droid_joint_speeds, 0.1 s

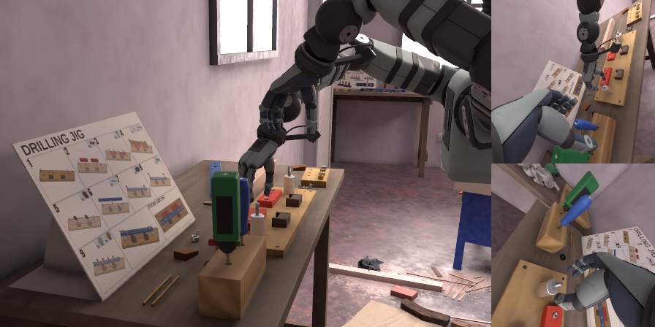R joints 113 -7 64 75 34 -11 -56, 510 171 116, 0 -1 -100, 50 87 -1, 41, tips 13 12 104, 20 66 105, 5 67 105, -8 34 55. L joints 167 73 51 115 76 -25 -74, 411 322 286, 0 0 -100, -86 51 0, 66, tips 13 0 105, 17 -79 105, 3 -79 105, -11 -79 102. Torso joints 713. Base. Camera 251 1181 432, 26 -94 -23, -96 -27 0

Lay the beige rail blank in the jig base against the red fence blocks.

[0.05, 0.17, 0.00, 0.22, 0.02, 0.14, 0.09, 0.47, -0.001, -0.010, 0.001, 0.000, 0.012, 0.000, 0.000, 0.015, 0.000, 0.000, 0.000, 0.000, 0.00, 0.00, 0.00, 0.01, 0.00, 0.00, 0.01, 0.18, 0.000, 0.000, 0.000, 0.000, 0.000, 0.000, 0.000, 0.000, 0.000, 0.000, 0.000, 0.000, 0.001, 0.000, 0.000, 0.00]
